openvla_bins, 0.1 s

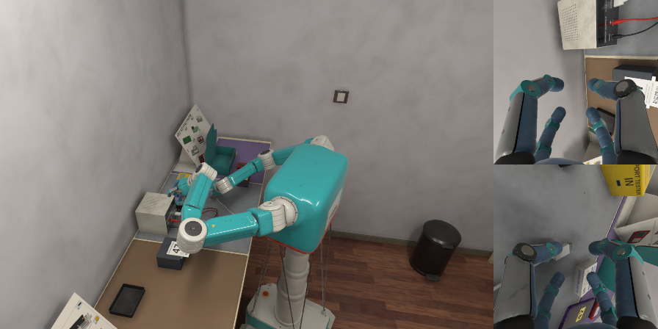R -186 140 1974, -34 16 93, 43 -85 30, 47, tips 0 -31 123, 30 0 123, 0 30 123, -30 0 123. L -305 132 1509, -67 45 59, 69 9 72, 43, tips 0 29 123, 28 0 123, 0 -28 123, -28 0 123. Base. Camera 1319, 2 -81 -59

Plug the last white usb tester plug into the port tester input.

127 128 130 128 128 128 96 128 128 128 128 128 128 128 128 128 128 128 128 128 128 128 128 128 128 87 128 128 128 128 128 128 128 128 128 128 128 128 128 128 128
